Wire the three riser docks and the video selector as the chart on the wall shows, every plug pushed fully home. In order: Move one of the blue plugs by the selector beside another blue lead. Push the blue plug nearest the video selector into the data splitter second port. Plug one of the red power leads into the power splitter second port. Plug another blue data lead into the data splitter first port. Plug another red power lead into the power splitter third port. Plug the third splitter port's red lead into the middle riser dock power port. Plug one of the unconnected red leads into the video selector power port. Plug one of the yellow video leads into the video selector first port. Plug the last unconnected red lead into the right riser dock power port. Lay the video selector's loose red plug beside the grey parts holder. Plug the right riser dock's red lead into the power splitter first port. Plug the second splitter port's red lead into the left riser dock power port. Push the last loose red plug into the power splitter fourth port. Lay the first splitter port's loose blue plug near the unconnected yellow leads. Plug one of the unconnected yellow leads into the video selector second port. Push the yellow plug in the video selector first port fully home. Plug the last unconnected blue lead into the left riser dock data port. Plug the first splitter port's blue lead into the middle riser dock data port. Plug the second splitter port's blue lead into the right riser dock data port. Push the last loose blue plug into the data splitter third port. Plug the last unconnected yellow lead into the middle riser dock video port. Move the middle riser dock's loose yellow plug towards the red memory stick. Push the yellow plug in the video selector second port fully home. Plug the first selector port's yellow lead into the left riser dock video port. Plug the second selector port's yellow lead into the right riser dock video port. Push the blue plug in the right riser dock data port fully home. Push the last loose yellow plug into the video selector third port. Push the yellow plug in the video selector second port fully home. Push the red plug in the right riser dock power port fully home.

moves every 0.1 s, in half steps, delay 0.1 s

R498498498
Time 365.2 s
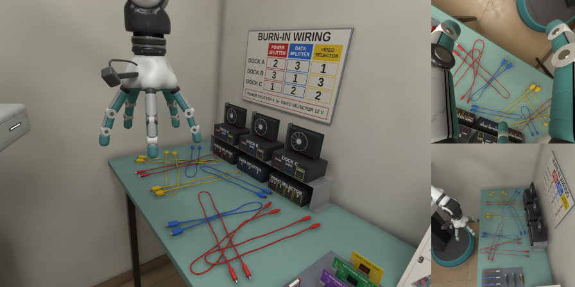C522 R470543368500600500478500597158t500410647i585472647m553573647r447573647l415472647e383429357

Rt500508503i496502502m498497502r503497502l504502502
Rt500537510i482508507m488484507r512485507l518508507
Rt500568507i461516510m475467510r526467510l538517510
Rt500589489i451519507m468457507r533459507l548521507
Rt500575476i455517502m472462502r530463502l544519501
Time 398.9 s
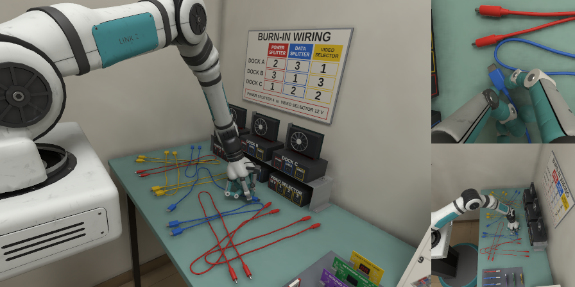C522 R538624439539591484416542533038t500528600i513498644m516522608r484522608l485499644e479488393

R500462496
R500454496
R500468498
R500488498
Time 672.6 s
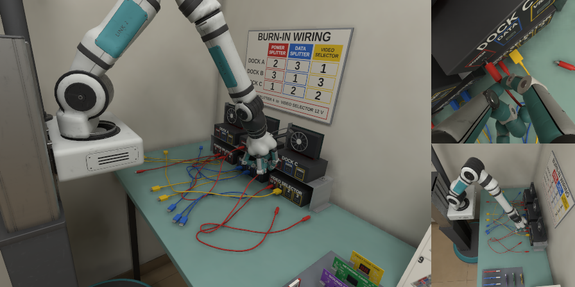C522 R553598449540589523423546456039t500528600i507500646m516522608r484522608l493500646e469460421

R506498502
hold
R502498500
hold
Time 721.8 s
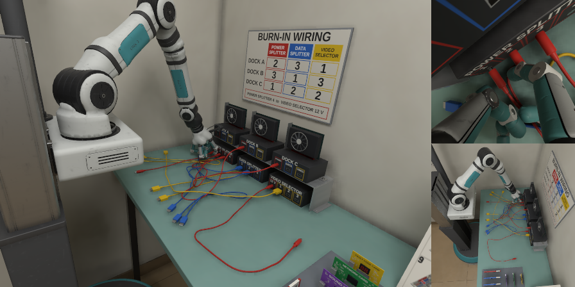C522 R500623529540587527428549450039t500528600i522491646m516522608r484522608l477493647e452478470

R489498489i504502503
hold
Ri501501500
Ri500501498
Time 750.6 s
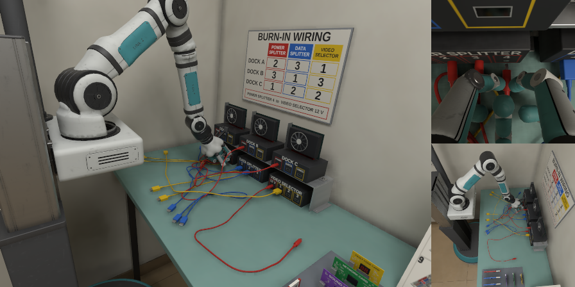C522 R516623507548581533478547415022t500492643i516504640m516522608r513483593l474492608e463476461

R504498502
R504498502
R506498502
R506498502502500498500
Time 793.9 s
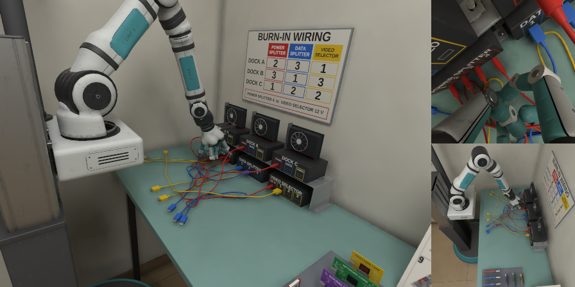C522 R512611502540588527428548450039t500528600i507499630m516522608r484522608l494499629e457465452

Ri499499504l501499503
Ri500499504l500499504
Ri501499504l499499504
Ri502499504l499499504
Ri503499504l498499504
Ri503499504l497499504
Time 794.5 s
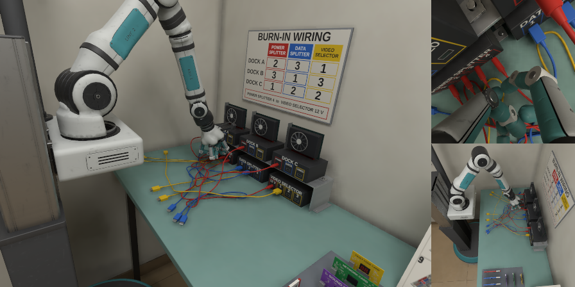C522 R512611502540588527428548450039t500528600i509497637m516522608r484522608l492497636e457465452

Ri503499504l497499504
Ri500500503l500500503
Ri503499504l497499504
Ri504498504l496499504
Ri505498504l495499505
Rl495499504
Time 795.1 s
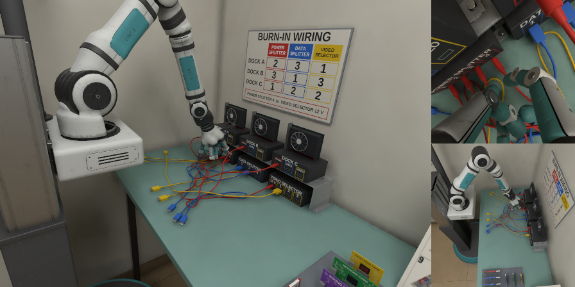C522 R512611502540588527428548450039t500528600i515495645m516522608r484522608l486495644e457465452

hold
Ri501500501
hold
hold
hold
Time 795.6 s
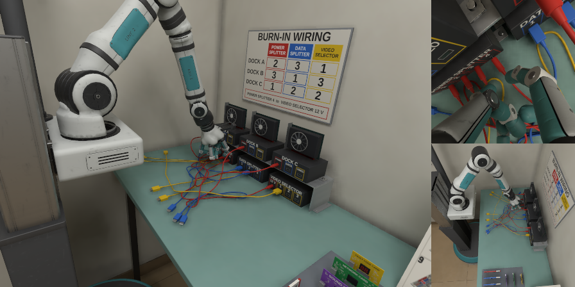C522 R512611502540588527428548450039t500528600i517494647m516522608r484522608l483495646e457465452

R504512500502500500500
R508526503
R508532503
R506530504502500500500
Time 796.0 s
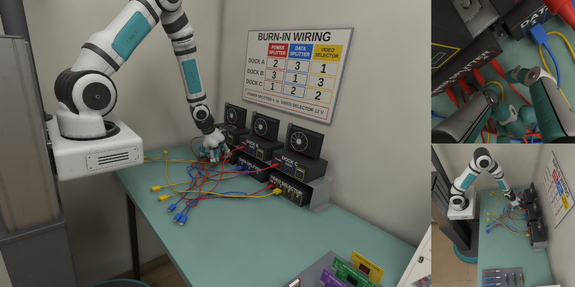C522 R514616503540587527428548450039t500528600i517494647m516522608r484522608l483495646e460469454

R506526502
R504522500
R502518500
R502512500
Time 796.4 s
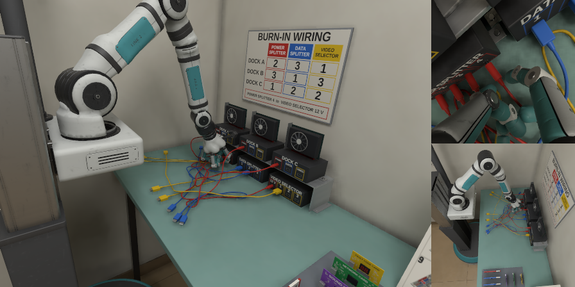C522 R515622504540587528428549451039t500528600i517494647m516522608r484522608l483495646e463473457

hold
hold
hold
Ri490503499l509503499
hold
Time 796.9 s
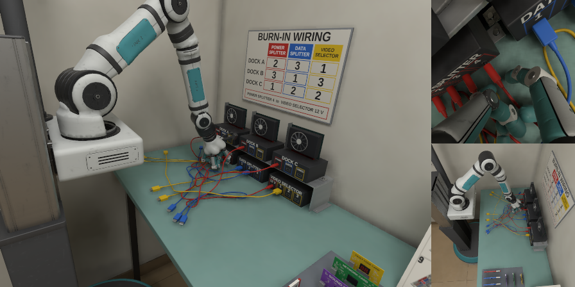C522 R515622504540587528428549451039t500528600i517495647m516522608r484522608l483495646e464473458

Ri489504497l510503498
Ri493502497l508502498
Ri491503495l511503496
Ri486504493l514503494
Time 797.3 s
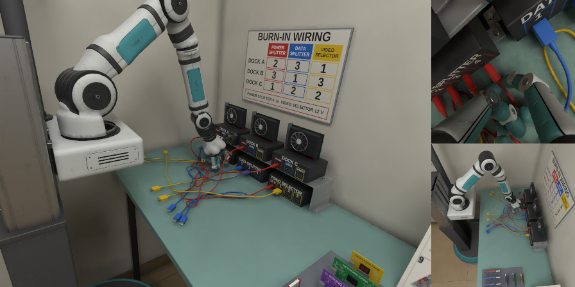C522 R515622504540587528428549451039t500528600i510497647m516522608r484522608l491498647e464473458

Ri484504491l516504491
Ri482503489l518504488
Ri480502487l519503488
Ri480500487l519502488
hold
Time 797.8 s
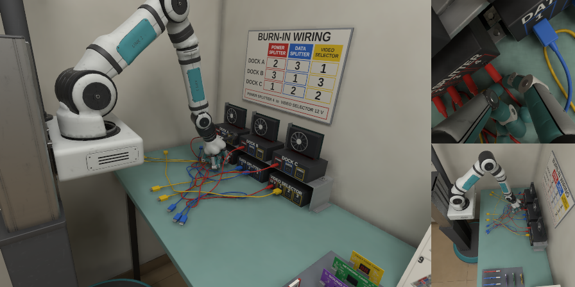C522 R515622504540587528428549451039t500528600i510498647m516522608r484522608l492498647e464473458

hold
R500498506
R505496512
R511494513
R515494513
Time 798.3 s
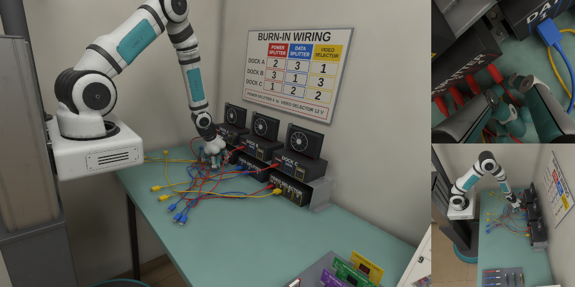C522 R515622505540587528428549450039t500528600i510502646m516522608r484522608l493502646e464474458

R519494513
R521494512
hold
hold
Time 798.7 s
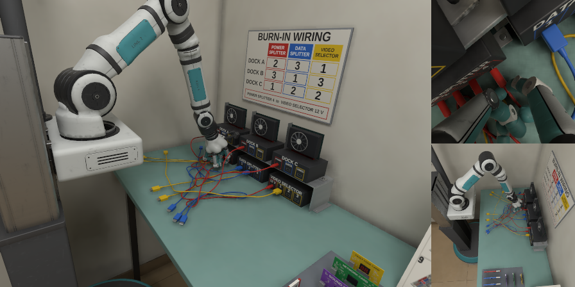C522 R517622506539588528428548450039t500528600i510506645m516522608r484522608l493506645e464474458

hold
R511494509
hold
R511492509
R513494509
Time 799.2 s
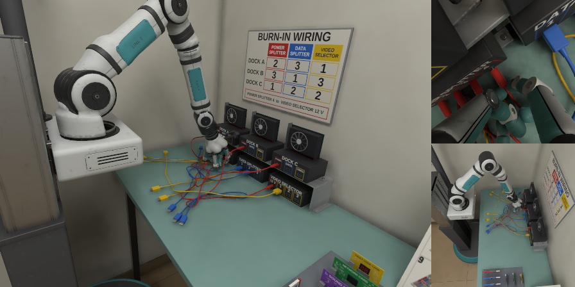C522 R517622507539588527428548450039t500528600i510506645m516522608r484522608l493506645e464474458

hold
Ri489488497l505486498
Ri487489496l504486498
Ri484490494l504486498
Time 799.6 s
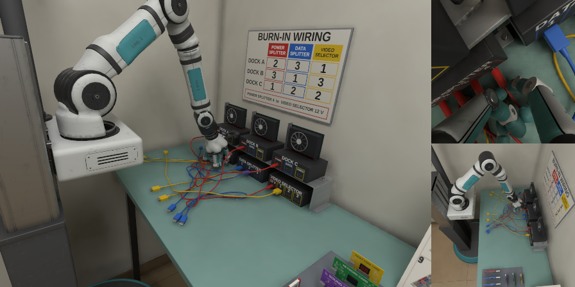C522 R517622507539588528428548450039t500528600i510505645m516522608r484522608l492504645e464474458

Ri482491492l509488495
Ri481492490l513489494
R508494505i480492489l517491494
R504494502
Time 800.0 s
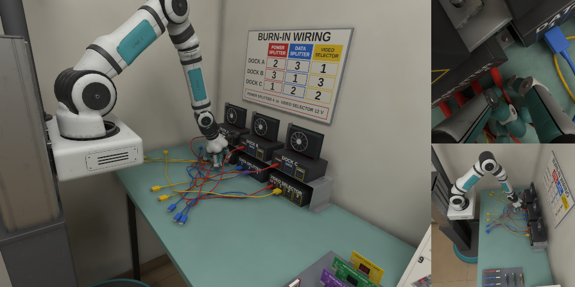C522 R517622507539588528428548450039t500528600i507502645m516522608r484522608l489500645e464474458

R498496498
hold
hold
hold
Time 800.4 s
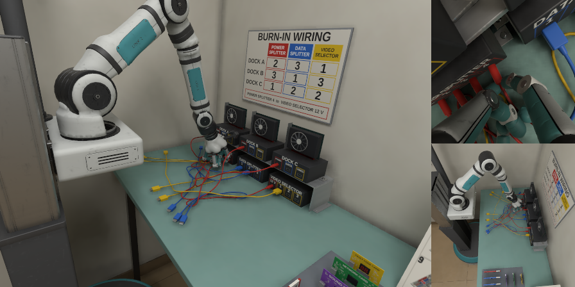C522 R516622506540588528428548450039t500528600i507498647m516522608r484522608l490496647e464474458

Ri509497501l491497501
hold
Ri509497501l491497500
Ri508494500l491497500
Ri509495500
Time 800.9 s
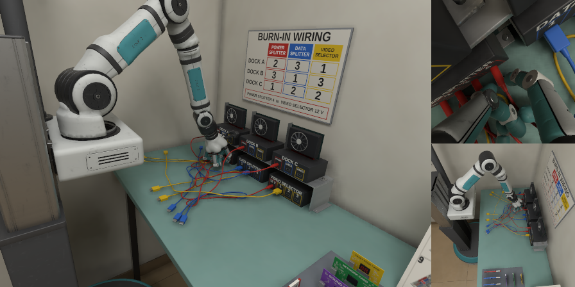C522 R517622507540587528428549451039t500528600i516495647m516522608r484522608l482494647e464474458

Ri508497500
Ri504499500
Ri501501500l497500501
Rl497501501
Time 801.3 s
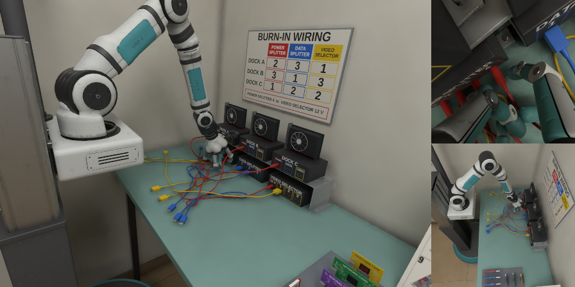C522 R517622507540587528428549451039t500528600i523492647m516522608r484522608l478492647e464474458

Rl496501501
hold
Rl497501501
Rl498501501
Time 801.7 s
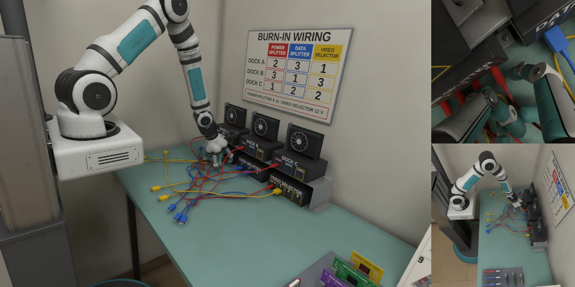C522 R517622507540587528428549451039t500528600i523493647m516522608r484522608l476493647e464474458

R498496496500498500500l500500501
R489482491494494502500l501500500
R481468483490490503500l502500500
R474458480490488503500l501500499
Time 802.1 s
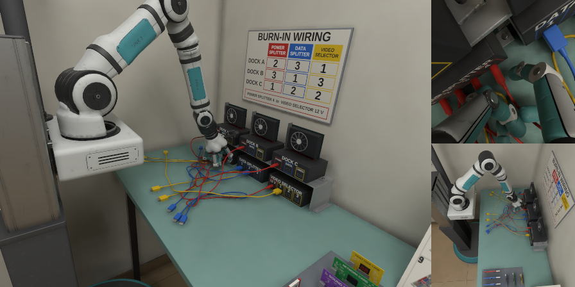C522 R515619506538588527429547447039t500528600i523493647m516522608r484522608l476493648e461471456

R466458475492488505500
R460456473496488504500
R457456469496488506500
R447450468498484506500
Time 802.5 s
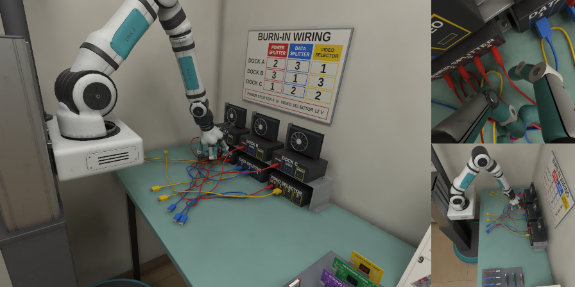C522 R507610501534591526433542439039t500528600i523493647m516522608r484522608l477493647e454461448

R433442467500478506500
R424448472500468506500
R424466482500454504500
R431484491500448502500
